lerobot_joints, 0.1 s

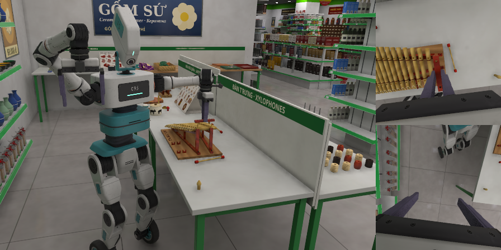R joints -17 138 27 70 -46 106 -145, 419 -429 447, 0 0 -100, 50 87 0, 128. L joints 92 64 -75 114 98 -105 -68, 400 300 223, 0 0 -100, 88 -48 1, 17. Torso joints 383. Base. Camera 1503 -956 739, -67 68 -31, 71 71 2
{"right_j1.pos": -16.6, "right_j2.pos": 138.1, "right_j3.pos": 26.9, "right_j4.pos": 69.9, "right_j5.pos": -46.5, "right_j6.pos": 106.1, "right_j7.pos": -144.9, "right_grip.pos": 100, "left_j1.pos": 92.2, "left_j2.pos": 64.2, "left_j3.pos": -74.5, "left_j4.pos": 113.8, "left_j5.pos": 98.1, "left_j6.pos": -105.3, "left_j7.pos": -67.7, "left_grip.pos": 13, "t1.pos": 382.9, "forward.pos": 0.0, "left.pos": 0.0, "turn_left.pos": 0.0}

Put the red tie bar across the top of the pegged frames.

{"right_j1.pos": -16.6, "right_j2.pos": 138.1, "right_j3.pos": 26.9, "right_j4.pos": 69.9, "right_j5.pos": -46.5, "right_j6.pos": 106.0, "right_j7.pos": -144.9, "right_grip.pos": 100, "left_j1.pos": 92.0, "left_j2.pos": 64.9, "left_j3.pos": -74.4, "left_j4.pos": 113.8, "left_j5.pos": 98.2, "left_j6.pos": -105.4, "left_j7.pos": -68.6, "left_grip.pos": 0, "t1.pos": 382.9, "forward.pos": -0.3, "left.pos": 0.0, "turn_left.pos": 0.0}
